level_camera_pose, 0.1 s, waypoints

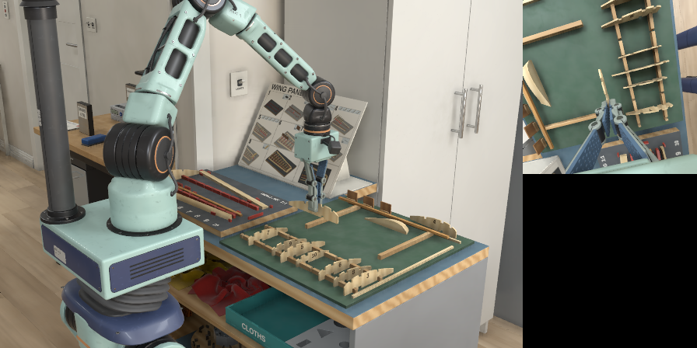R 130 605 1529, 0 100 0, -75 0 -66, 2. Base. Camera 701, 0 33 95, 100 1 0
R532651632500600500425500434002 B500500500

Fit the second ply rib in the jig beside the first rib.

R532650632500600500424500435000 B499500500
